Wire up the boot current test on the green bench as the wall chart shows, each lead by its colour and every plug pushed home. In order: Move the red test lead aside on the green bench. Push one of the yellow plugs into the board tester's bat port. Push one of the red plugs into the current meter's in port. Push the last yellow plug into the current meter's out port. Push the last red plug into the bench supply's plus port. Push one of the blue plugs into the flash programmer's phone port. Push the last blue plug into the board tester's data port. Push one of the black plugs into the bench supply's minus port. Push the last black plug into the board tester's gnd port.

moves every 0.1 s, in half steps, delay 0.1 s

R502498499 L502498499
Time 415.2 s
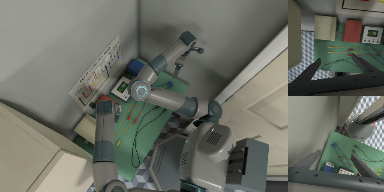C567 R559760404500600500467500406128e501714347 L464766317500600500533500594128e476689233

R506494498500502500500 L510496497
R513486500500504500500 L522494495503500500500
R524476498501514502500 L551490489509502498500
R536466499503524503500 L582486483516504497500
R545456494504536502500 L614486477523506493500e509480427
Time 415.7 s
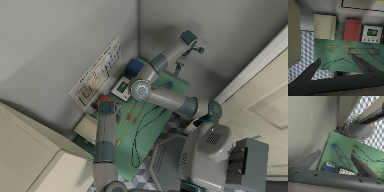C567 R561757404500600500463500407128e502712349 L469765317500600502533498594128e477688229

R551450489505544503500 L633490471528508492500e513480416
R554448480505550503500 L639498469529508491500e513484416
R553450473505550503500 L636504469529508491500e511492423
R552452466504550502500 L616506473522506492500
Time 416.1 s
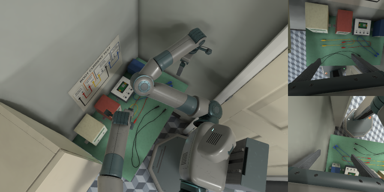C567 R568751403499600503444502417128e505708353 L487764313503599515536485592128e479684219

R550456460504550502500 L585504480515504493500
R548458454504552502500 L552502487
R545462451504552502500e510484505 L526502494
R543466448504550502500
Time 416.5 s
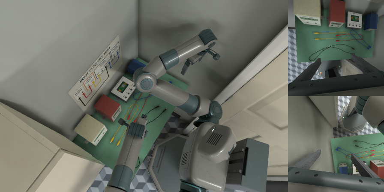C567 R577742396499600507420503440128e508703356 L503765309507596525538474589128e481683211

R540470448504544502500
R532476452504536502500
R525482461501524502500
R516488473500514500500
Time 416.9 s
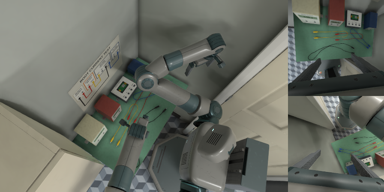C567 R583738389499600510409503459128e509701356 L504765309508596525538473589128e481683211

R511494485
hold
hold
hold
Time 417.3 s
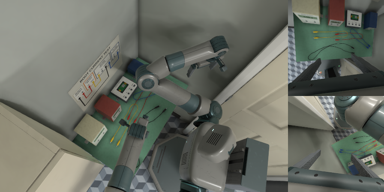C567 R584737385500600510406503465128e510700356 L504765309508596525538473589128e481683211

hold
hold
R503498497 L503496497
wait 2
R504498499
hold
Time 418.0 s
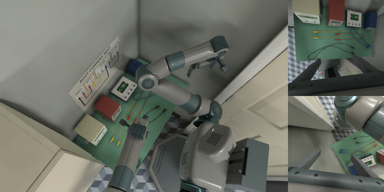C567 R585737385500600510406503465128e510700356 L504765309508596525538473589128e481683211

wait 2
R502498499
R502494499 L504494499
R502488499e498492494 L504488499e500488500
R503478497e498482494 L502478499e500478500
R503468497e497470497 L502468499e500468500
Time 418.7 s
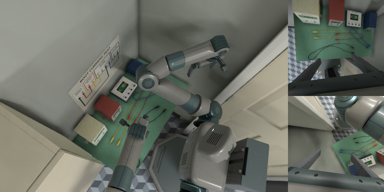C567 R585735385500600510406503465128e510698355 L504763309508596525538473589128e481682210

R503460497e497464500 L502460499e497462500
R502452499e497458500 L502452499e497456500
R502444499e497452500 L502444499e497452500
R502436499e499448498 L502436499e499448498
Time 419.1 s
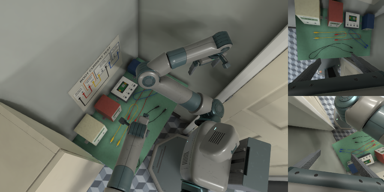C567 R585728385500600510406503465128e510690355 L504756309508596525538473589128e481674210

R502434499e499446498 L502434499e499446498
R503436500e499446498 L503436500e499446498
R503440500e497448500 L503440500e497448500
R502444499e497450500 L503444500e497448500
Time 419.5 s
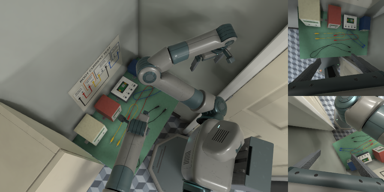C567 R585717385500600510406503465128e511681355 L504745309508596526538473589128e481665210

R502446499e497450500 L502444499e497448500
R502444499e497450500 L503444497e497448500
R503446497e497450500 L503446497e497448500
R503444497e497450500 L503444497e497448500
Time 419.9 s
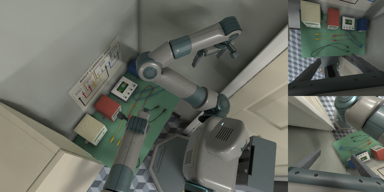C567 R585709385500600510406503465128e511674355 L504737309508596525538473589128e481658210

R503446497e496452501 L502446499e496448501
R502444499e497450500 L502444499e497448500
R502444499e497450500 L502444499e496448501
R503442500e497448500 L503442500e497448500
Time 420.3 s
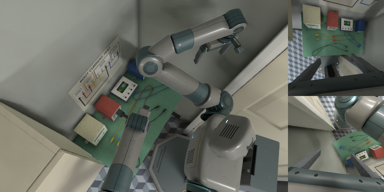C567 R585700385500600510406503465128e511665355 L504729309508596525538473589128e481649210

R503444500e497450500 L503444500e498448501
R503446500e497452500 L503446500e498450501
R502448499e497454500 L502446499e497450500
R502446499e496452501 L502446499e497450500
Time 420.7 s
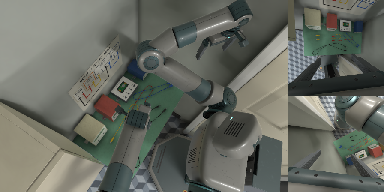C567 R585690385500600510406503465128e511654355 L504718309508596525538473589128e482638210

R503448497e496452501 L502446499e496450501
R503444497e497450500 L503446497e497448500
R503446497e497452500 L503446497e497450500
R502446499e497452500 L503448497e497450500
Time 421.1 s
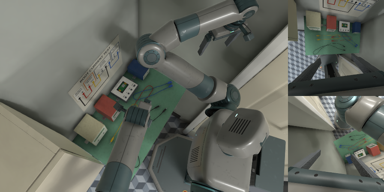C567 R585682385500600510406503465128e511647355 L504711309508596525538473589128e481631210

R502446499e497452500 L502446499e496450501
R502444499e497450500 L503444500e496448501
R503444497e497450500 L503444500e496448501
R503442497e497450500 L503442500e498448501
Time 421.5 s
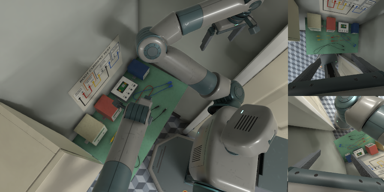C567 R585673385500600510406503465128e511638355 L504702309508596525538473589128e481622210

R504444499e497452500 L502444499e497448500
R503446500e497452500 L502444499e497448500
R503446500e497450500 L503444497e497448500
R502444499e497450500 L503444497e497448500
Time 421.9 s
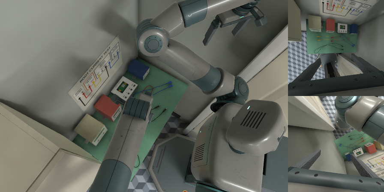C567 R585664385500600510406503465128e511629355 L504693309508596525538473589128e481613210

R503444497e497450500 L503444497e497448500
R503444497e497452500 L502444499e497448500
R503446497e496452501 L502446499e496450501
R503452497e494454500 L503452500e494450502
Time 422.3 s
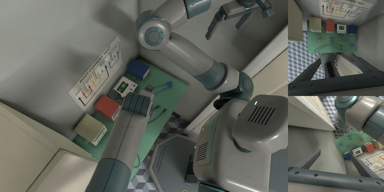C567 R585654385500600510406503465128e511618355 L504683309508596525538473589128e482602210

R502460499e493458501 L503460500e494454505
R502470499e493470501 L503468500e495464504
R503478500e494482500 L502478499e496478501
Re497494500
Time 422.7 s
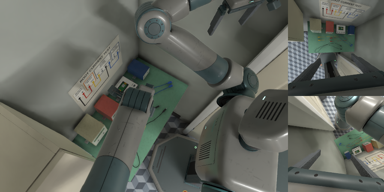C567 R585649385500600510406503465128e510611355 L504677309508596525538473589128e481595211

hold
R503496497
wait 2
B500501500
B501507502
